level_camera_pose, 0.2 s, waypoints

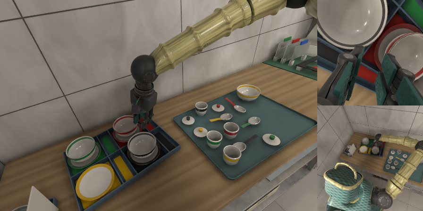R -112 429 494, -21 97 13, -81 -25 54, 28. Base. Camera 559, -6 59 80, 99 11 0
R472607373479597513419475554028 B500500500

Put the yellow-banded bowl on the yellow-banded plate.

R496606382485597518438476575028 B501500500
